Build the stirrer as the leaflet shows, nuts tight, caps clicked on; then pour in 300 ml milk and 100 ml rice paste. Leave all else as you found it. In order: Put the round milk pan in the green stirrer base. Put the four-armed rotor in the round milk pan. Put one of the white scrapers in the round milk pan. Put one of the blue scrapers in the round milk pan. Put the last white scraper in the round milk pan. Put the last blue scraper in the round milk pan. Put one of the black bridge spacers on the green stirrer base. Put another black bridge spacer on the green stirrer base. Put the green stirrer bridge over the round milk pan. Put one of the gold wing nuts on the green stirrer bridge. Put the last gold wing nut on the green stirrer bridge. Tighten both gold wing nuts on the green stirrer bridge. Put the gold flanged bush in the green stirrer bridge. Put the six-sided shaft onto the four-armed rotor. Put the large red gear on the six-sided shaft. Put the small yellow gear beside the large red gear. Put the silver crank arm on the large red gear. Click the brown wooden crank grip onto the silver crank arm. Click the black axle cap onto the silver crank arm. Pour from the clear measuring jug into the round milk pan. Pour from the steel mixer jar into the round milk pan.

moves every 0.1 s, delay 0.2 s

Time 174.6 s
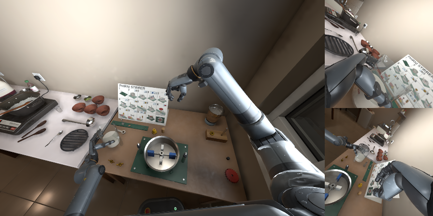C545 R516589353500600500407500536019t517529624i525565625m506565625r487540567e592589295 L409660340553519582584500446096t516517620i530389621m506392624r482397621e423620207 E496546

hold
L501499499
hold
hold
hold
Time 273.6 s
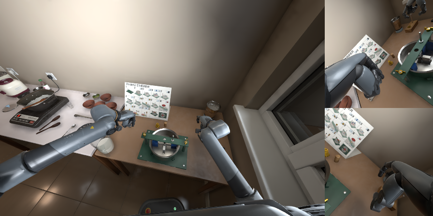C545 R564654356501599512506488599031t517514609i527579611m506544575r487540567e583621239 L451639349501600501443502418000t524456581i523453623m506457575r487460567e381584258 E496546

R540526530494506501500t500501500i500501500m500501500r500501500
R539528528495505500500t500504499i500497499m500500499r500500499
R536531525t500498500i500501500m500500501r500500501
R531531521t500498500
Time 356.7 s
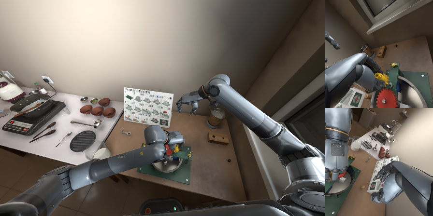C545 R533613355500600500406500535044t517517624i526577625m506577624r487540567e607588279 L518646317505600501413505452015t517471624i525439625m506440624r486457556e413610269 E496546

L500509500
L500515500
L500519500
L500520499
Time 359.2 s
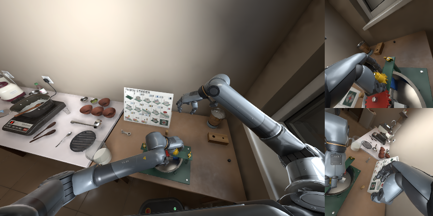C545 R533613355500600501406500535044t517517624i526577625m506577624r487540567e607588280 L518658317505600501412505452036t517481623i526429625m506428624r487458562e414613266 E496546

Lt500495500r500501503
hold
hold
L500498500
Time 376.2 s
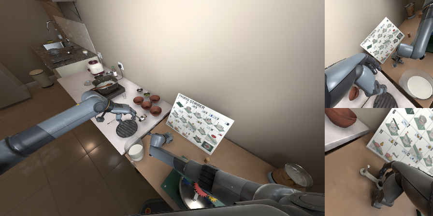C545 R507701353500600500571500570019t518522607i526570608m506544575r487540567e546619274 L448628348500600499413499451044t517484624i526423625m506423625r487459567e380577262 E496546

Rt500503500i500495500
Rt500504500i500495500
Rt500501500i500499500
Rt500505499i499495498m500500498r500500499
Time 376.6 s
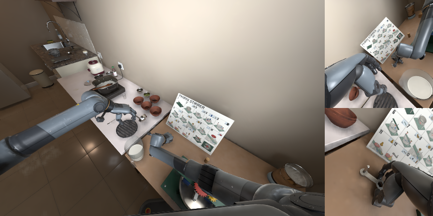C545 R507701353500600501571499570014t517524608i526565609m506544575r487540567e546619274 L448628348500600500413499451044t517484624i526423625m506423625r487459567e380577263 E496546

Rt501511496i499489494m500500497r500500497
Rt502516494i499485492m500500497
Rm500500497r500500497
Rt502516495i498483492m500500497r500500497
Rm500500497r500500497
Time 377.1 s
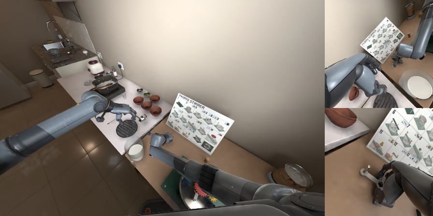C545 R507701353500600501571499570013t517525607i526565609m506544572r487540564e546619274 L448628348500600499413499451044t517484624i526423625m506423625r487459567e380577262 E496546

Rt503516494m500500497r500500497
R501501499
R500500499m500500497r500501497
R500497499
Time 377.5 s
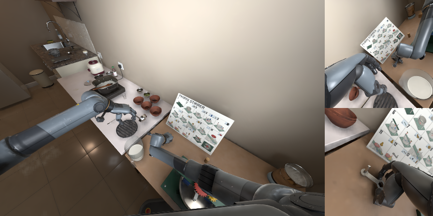C545 R507701353500600501571499570012t516526607i526565609m506544568r487540560e546619274 L448628348500600500413499451044t517484624i526423625m506423625r487459567e380577263 E496546

R500489499500497500500m500500497r500501498
R499480500501493500500t503511496i499487493m500500497r500501498
R497471500502488501500t503507497i499490494
R495465500503485501500m500501498r500501499e529503495
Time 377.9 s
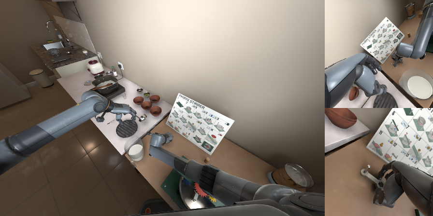C545 R507699353500600500570500571012t516526607i526565610m506544566r487541558e547620273 L448628348500600499413499451044t517484624i526423625m506423625r487459567e380577262 E496546

R493461500503482501500t503509497i499488494e529500497
R490461500503481501500t502511496i499487493m500501500e526499498
R488461500503481502500t502513495i499485492e523498500
R487462500503481502500t503514495i499484491e521496502
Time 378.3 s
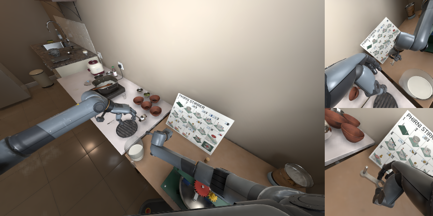C545 R504685353499600504553498585012t517526608i526565610m506545563r486543556e558621271 L448628348500600499413500451044t517484624i526423625m506423625r487459567e380577262 E496546

R486462500503481502500t503515494i499483490e519495504
R486462501502481502500e517494506
R487464501502482502500e515493507
R488468501502484503500e513493508
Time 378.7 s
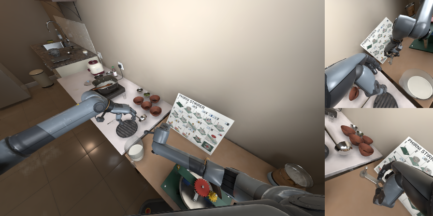C545 R499669353494600507527494596012t516526608i526565609m506545563r486543556e568620271 L448628348500600499413500451044t517484624i526423625m506423625r487459567e380577262 E496546

R491478500501488502500
R494486500500493501500
R498493500500497501500
R500497500
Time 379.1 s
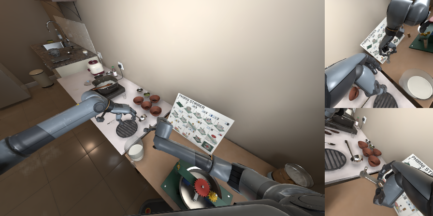C545 R493655353490599508504493600012t516526607i526565609m506545563r486543556e573617275 L448628348500600499413499451044t517484624i526423625m506423625r487459567e380577262 E496546

hold
hold
B500500499
B498500494
B495500484
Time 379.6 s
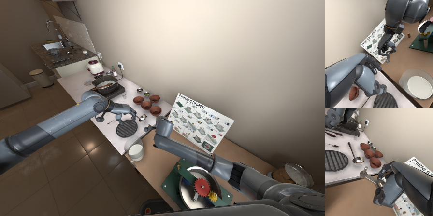C545 R493654353489599508501493600012t516527607i526565609m506545563r486543556e573616275 L448628348500600499413499451044t517484624i526423625m506423625r487459567e380577262 E496546

B492500473
L503499499 B489500464
R502499499 B485500456
B483501448
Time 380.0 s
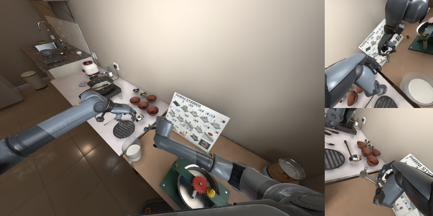C545 R493654353489599507501493600012t516527607i526565609m506545563r486543556e575616273 L448628348500600499413500451044t517484624i526423625m506423625r487459567e382577264 E496546

R501499498 B481501443
Rt505515494 B479501436
B478501432
R501499500 L501499499 B477501428
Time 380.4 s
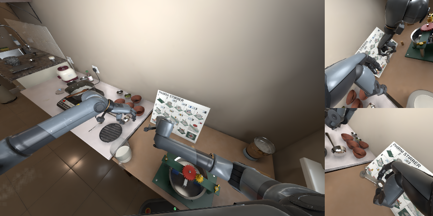C545 R493654353489599507501493600012t516527607i526565609m506545563r486543556e573616275 L448628348500600499413499451044t517484624i526423625m506423625r487459567e380577262 E496546

B477501426
B477501426
B478501427
B479501431
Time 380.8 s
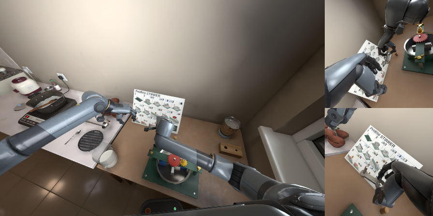C545 R493654353489599507501493600012t517526608i526565609m506545563r486543556e575616271 L448628348500600499413499451044t517484624i526423625m506423625r487459567e382577265 E496546

B480501436
B482501441
B484501448
B487501456
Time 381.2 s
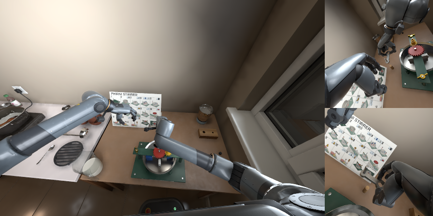C545 R493654354489599507501493600012t517526608i526565609m506545563r486543556e575616272 L448628348500600499413499451044t517484624i526423625m506423625r487459567e381577264 E496546

R499500500 B490500467
R498500500 B494500476
L498501500 B497500486
R498500501 L497501500
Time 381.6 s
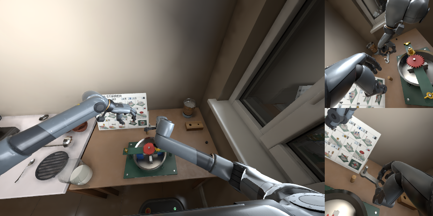C545 R493654354489599508501493600012t517526608i526565609m506545563r486543556e573616275 L448628348499600499413499451044t517484624i526423625m506423625r487459567e380577263 E496546

hold
hold
hold
hold
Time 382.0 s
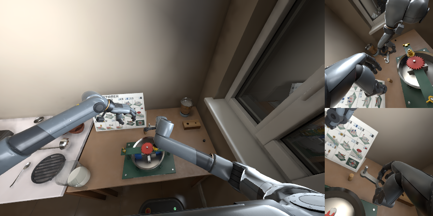C545 R493654353489599508501493600012t517526608i526565609m506545563r486543556e573616275 L448628348500600499413499451044t517484624i526423625m506423625r487459567e380577262 E496546

hold
hold
hold
R499497495500498500500
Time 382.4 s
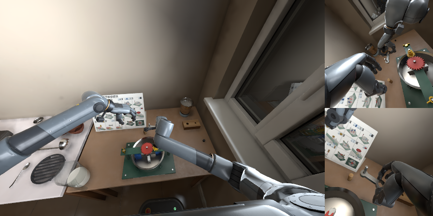C545 R493654353489599507501493600012t517526608i526565609m506545563r486543556e573616275 L448628348500600499413499451044t517484624i526423625m506423625r487459567e380577262 E496546

R499495488500496501500
R498491477501493501500
R497488468501490501500
R496487462501488502500
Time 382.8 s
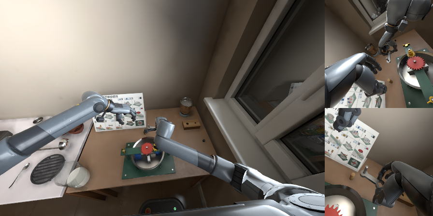C545 R492652348488599507495492600012t517526608i526565609m506545563r486543556e576617272 L448628348500600499413499451044t517484624i526423625m506423625r487459567e380577262 E496546

R496488460501487502500e522497485
R496493462501487502500e520496487
R496499467500488502500e517497487
R497503477499492501500e511498490
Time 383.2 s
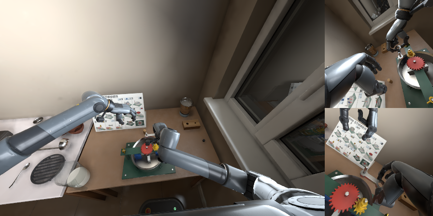C545 R490647334484599507479490597012t517526608i526565609m506545563r486543556e582616268 L448628348500600499413500451044t517484624i526423625m506423625r487459567e380577262 E496546

R498504487500495501500e507498494
R499503494
R500501498
hold
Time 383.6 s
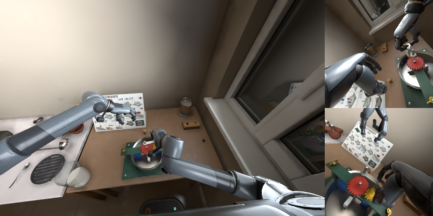C545 R489648325482598505469489594012t517526608i526565609m506545563r486543556e588615263 L448628348500600499413499451044t517484624i526423625m506423625r487459567e380577262 E496546

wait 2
R500501500498500500500
R499503500496501500500
R498505500494503500500
R498507499492504500500
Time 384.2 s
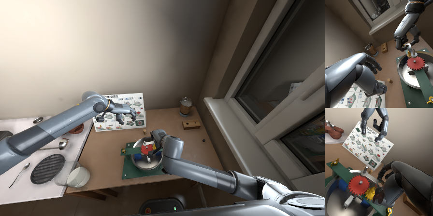C545 R489649325482598503469491595012t517526608i526565609m506545563r486543556e587616263 L448628348500600499413499451044t517484624i526423625m506423625r487459567e380577262 E496546

R499508499493504501500
R499509499495503501500
R500507500497502500500
R500504500
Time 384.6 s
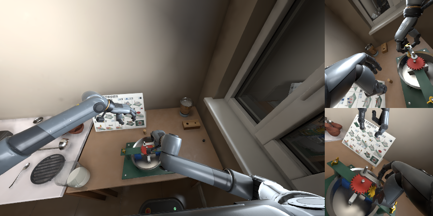C545 R489652324481598495474500597012t517526608i526565609m506545563r486543556e585617263 L448628348500600499413499451044t517484624i526423625m506423625r487459567e380577262 E496546

R500502500
hold
hold
hold
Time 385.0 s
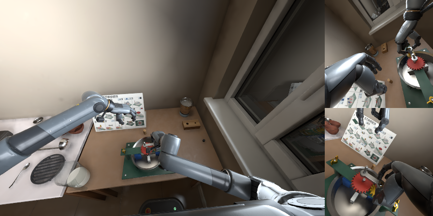C545 R488654324481598493476503597012t517526608i526565609m506545563r486543556e584617263 L448628348500600499413499451044t517484624i526423625m506423625r487459567e380577262 E496546

Rt503515495i498483489
hold
hold
R501499500500500504500
R503499500499500508500
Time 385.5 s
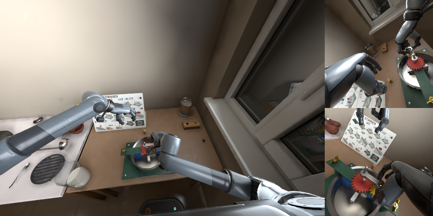C545 R488654324481598493476502597012t517526608i526565609m506545563r486543556e584617263 L448628348500600499413499451044t517484624i526423625m506423625r487459567e380577262 E496546

R504500500499501509500
R503500500499501508500
R502501500
R501502500500500502500
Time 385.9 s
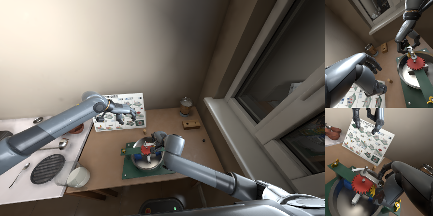C545 R489654324470595492476501597012t517526608i526565609m506545563r486543556e588617259 L448628348500600499413499451044t517484624i526423625m506423625r487459567e380577262 E496546

R500502500
R500502500
R499502500
R498501499
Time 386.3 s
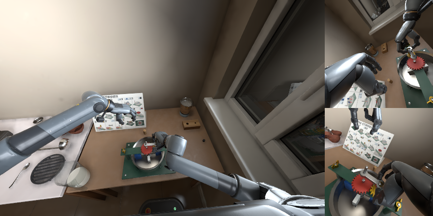C545 R489655324469595492476501597012t517526608i526565609m506545563r486543556e588617258 L448628348500600499413499451044t517484624i526423625m506423625r487459567e380577262 E496546

R497500499
R497500498
R497500500
R497500501500500499500
